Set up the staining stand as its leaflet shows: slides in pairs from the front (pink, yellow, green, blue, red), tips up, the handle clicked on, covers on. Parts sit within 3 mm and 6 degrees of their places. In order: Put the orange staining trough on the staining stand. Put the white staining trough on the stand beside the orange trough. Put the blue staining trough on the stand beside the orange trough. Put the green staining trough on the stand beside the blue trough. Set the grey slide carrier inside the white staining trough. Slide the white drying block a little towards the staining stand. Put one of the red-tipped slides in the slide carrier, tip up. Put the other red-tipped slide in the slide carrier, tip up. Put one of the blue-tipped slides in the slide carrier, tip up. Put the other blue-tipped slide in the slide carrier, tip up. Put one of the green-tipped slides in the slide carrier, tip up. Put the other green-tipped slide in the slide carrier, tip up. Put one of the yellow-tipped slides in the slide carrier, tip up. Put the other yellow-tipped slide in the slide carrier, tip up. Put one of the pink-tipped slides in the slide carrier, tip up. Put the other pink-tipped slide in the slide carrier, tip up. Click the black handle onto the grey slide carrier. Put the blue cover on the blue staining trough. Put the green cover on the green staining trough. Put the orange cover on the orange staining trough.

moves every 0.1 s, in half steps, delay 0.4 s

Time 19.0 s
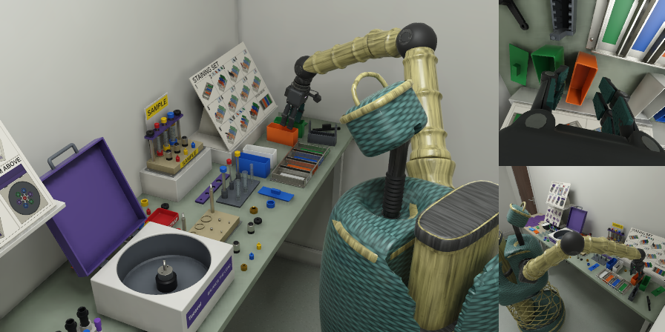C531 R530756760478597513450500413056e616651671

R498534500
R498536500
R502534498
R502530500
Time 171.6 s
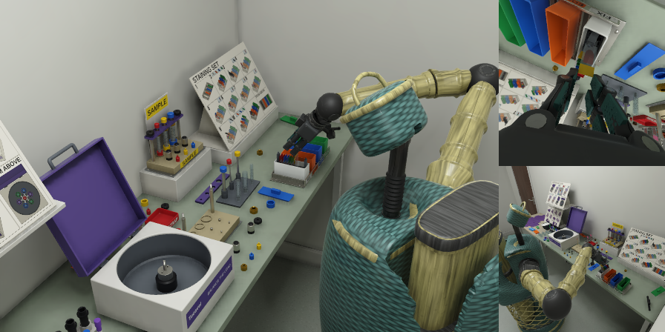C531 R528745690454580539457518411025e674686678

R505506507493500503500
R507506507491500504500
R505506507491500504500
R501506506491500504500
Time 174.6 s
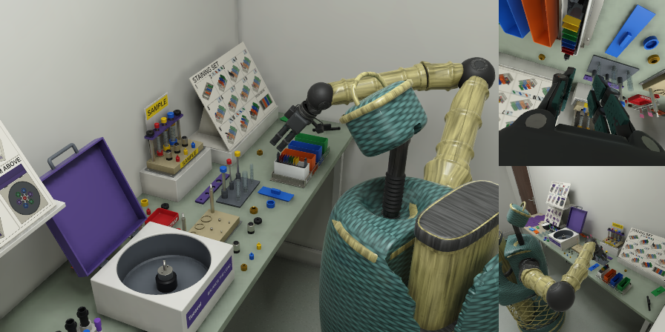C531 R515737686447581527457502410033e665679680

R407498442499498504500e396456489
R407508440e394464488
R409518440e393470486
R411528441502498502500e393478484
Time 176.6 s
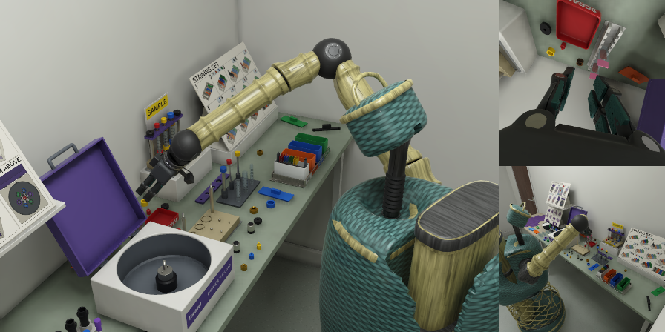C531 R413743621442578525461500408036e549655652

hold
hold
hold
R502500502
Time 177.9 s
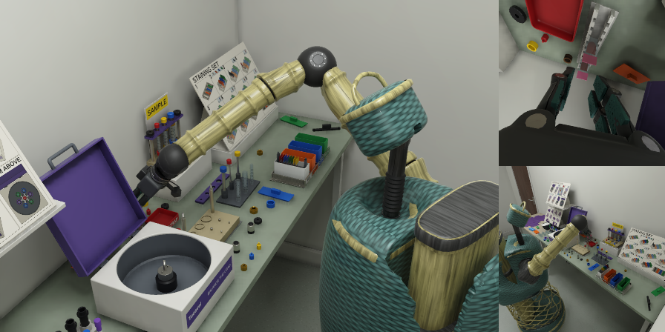C531 R405750616440576524462500407036e540659648

R502514500
hold
hold
R498500498500500500486
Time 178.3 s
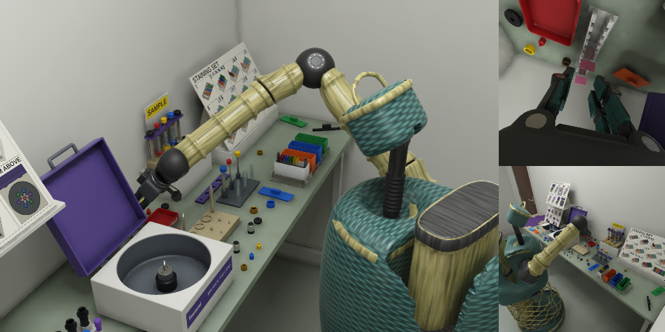C531 R405754616440576524462500407036e539660648

hold
hold
R502500502
hold
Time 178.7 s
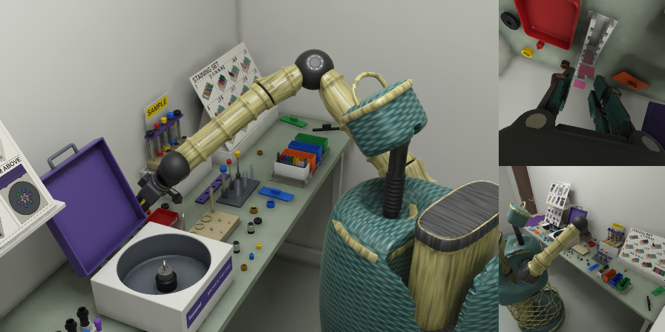C531 R406756616440576524463500407036e539661649

R500500500500500500496
hold
hold
hold
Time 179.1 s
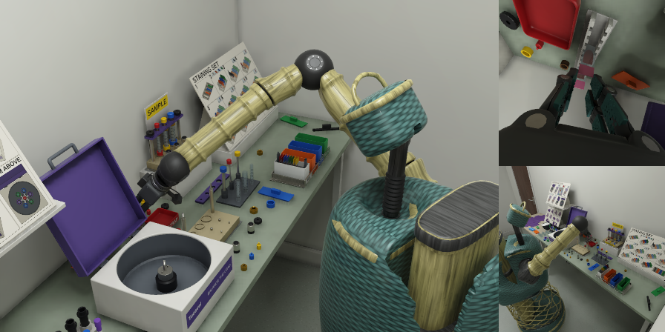C531 R406756616440576524463500407025e539661649

hold
hold
hold
R498500498
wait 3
R500464500
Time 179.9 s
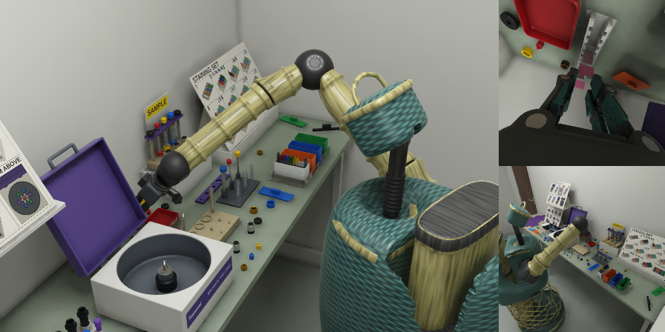C531 R406756616440576524463500407025e539661649

R500426500e523476498
R504400501e531472500
R509398506e538470503
R538420525502500498500e556468517
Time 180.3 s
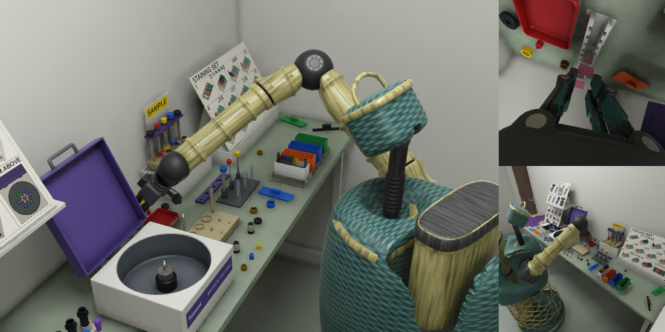C531 R405756616440576524463500407025e538661648

R570444542503502496500e574468528
R586460553503502496500e585472534
R589468555503500496500e591476537
R591472556503500494500e593480536
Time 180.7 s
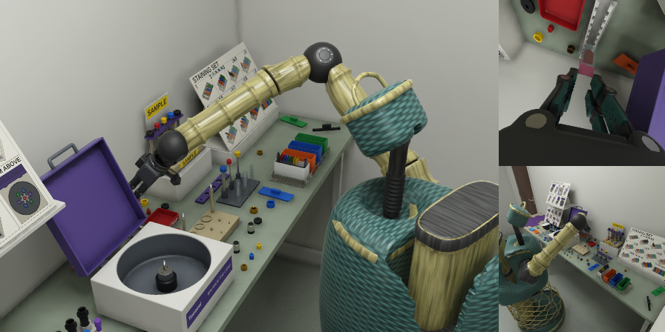C531 R406737616440576524463500407025e545655648

R593472558503502494500e593486534
R593474558505502495500e594490532
R595478558505502495500e598492531
R597484559505502495500e598498529
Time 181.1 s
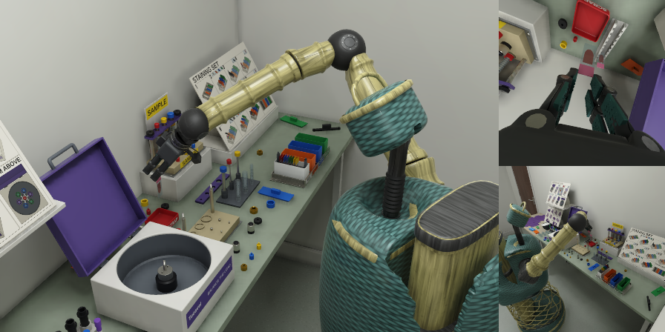C531 R424727627442577526462503407025e564648655

R595492557503502494500e598504529
R595498557503504496500e599508527
R598504555503504496500e599512525
R600510553505502495500e599518525
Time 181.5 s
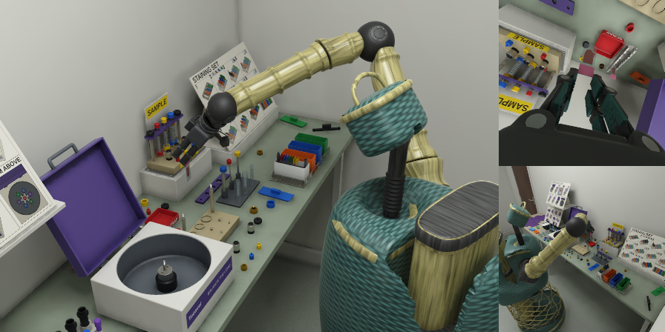C531 R445721639444578529462507408025e586646663

R598516553505502495500e598524522
R596520555e600528519
R596520555503502496500e600534519
R596518555503504496500e601540517
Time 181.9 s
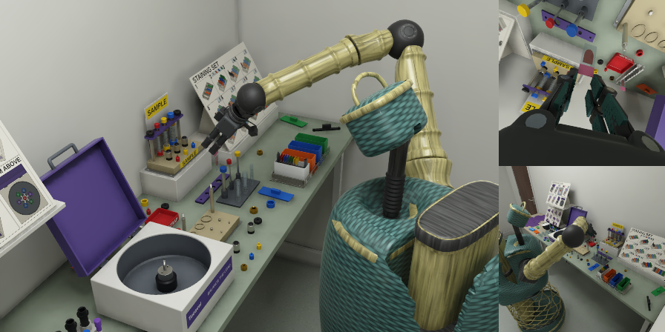C531 R466720651446578532460510409025e609648668

R596516555503504496500e601546513
R595514557503502496500e606554512
R595514558503502496500e604560509
R593514558e603566505
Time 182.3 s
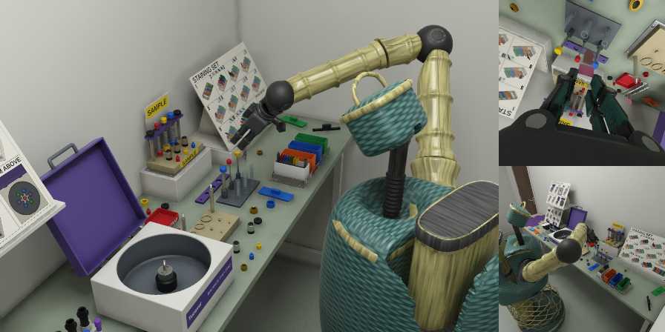C531 R485723662448578534460513409025e631654673

R593512558502502498500e602572499
R586516553503502496500e590572499
R571524546e571568499
R545540531500502498500e544552502
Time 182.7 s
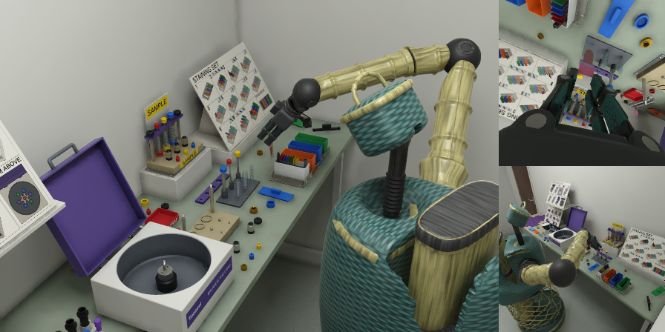C531 R509726676450579537458516410025e655666676

R522552514e519534506
R506554503e502522509
R500548500e496516509
R498528498
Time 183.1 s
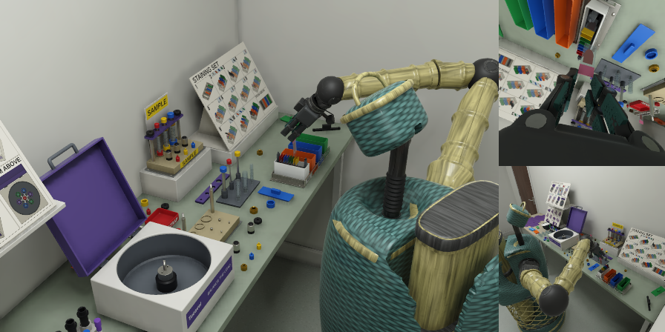C531 R528730687451579538458517411025e675683676

R500508498
R500500498
hold
R496500499
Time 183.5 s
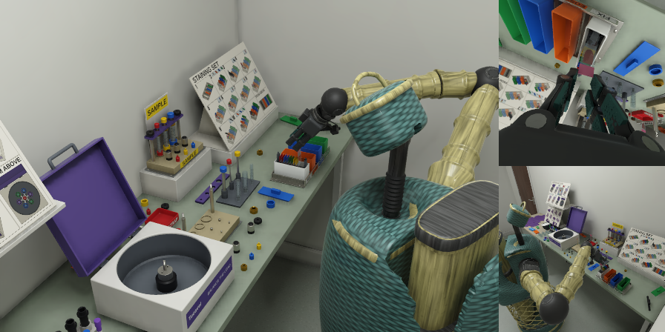C531 R530742689452579538457517411025e678689677

R496504499
R498508500
R500510500500502500500
R500510500
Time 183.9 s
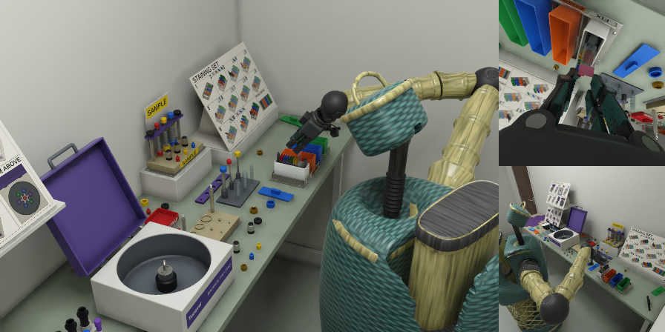C531 R531743689452579538457517411025e678689677

R500508500
R498506498
hold
R498502498
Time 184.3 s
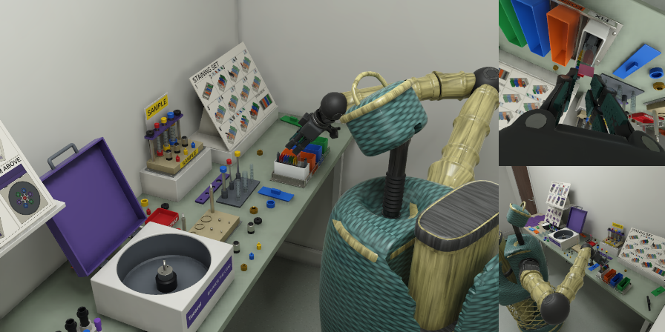C531 R530744689452579538457517411025e677689678

R500504498
R502506502495500503500
R503506507493500505500
R505506507491500504500
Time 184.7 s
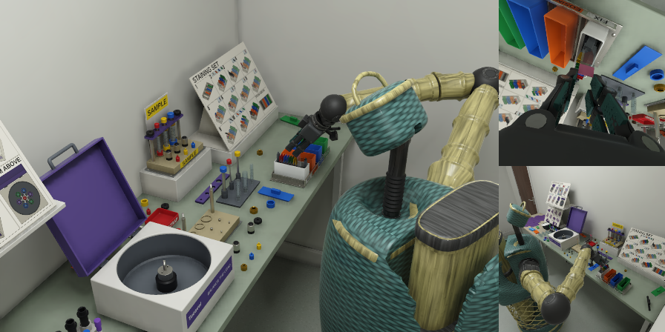C531 R530746689452579539457517412025e677689678

R503506507491500504500
R503506507493500505500
R503508505493500503500
R503508505493500503500
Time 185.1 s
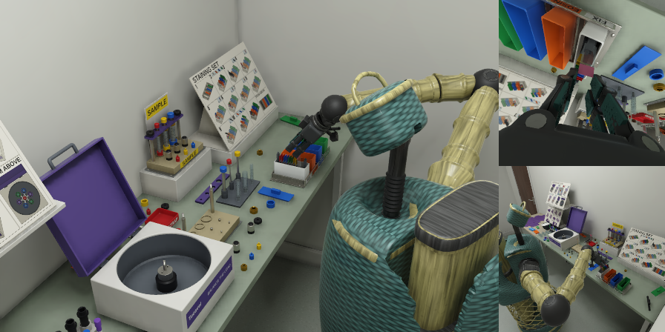C531 R530747690451579537456514411025e678691678

R501508506493500503500
R501508504493500503500
R502508502495500503500
R502510502496500501500
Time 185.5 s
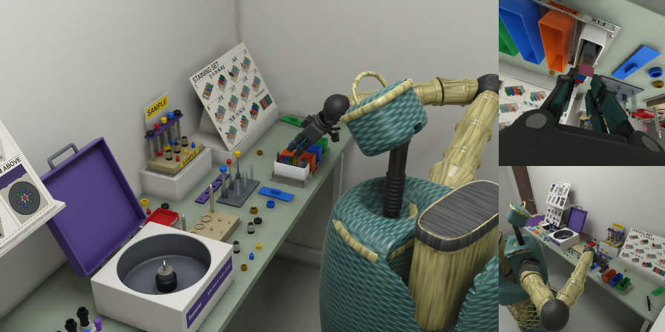C531 R531749691448580532456507410025e681695678

R502510502496500501500
R500510502
R500510500
R500510498
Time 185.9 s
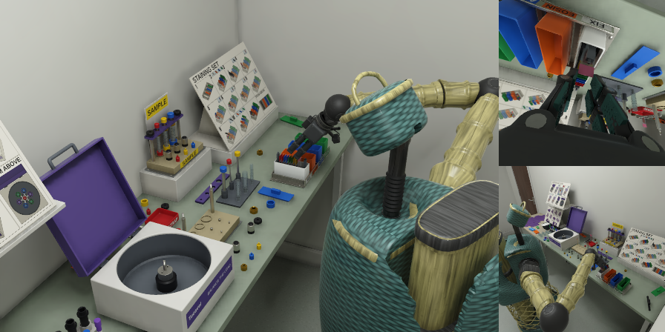C531 R532751692446580528456502410025e683698678

R500508498500500500510
R498504500500500500508
hold
hold
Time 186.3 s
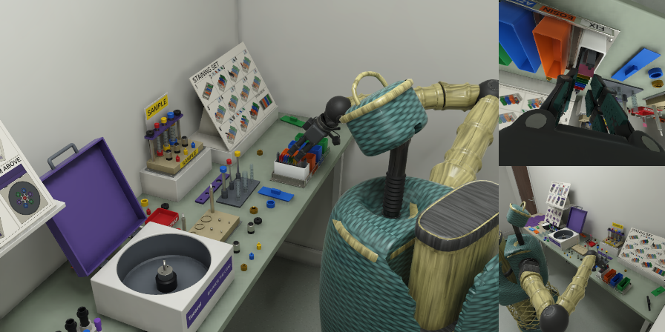C531 R532753693446580526456500410025e683700678

R500500498
hold
hold
hold
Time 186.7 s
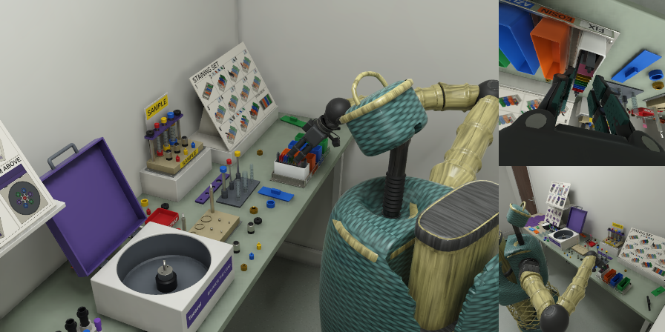C531 R532754693446580526456500410033e683700679

R491466494
R478434490e480464498
R450428474e453436503
R423440463e423416508
R412446459502498500500
R410448457
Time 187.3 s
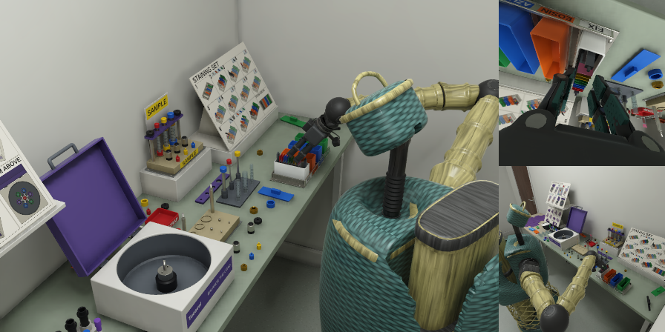C531 R532752693446580526456499410033e683699678

R411450455e407424499
R409456454e403432496
R405470454500498502500e400438493
R401478451e396444491
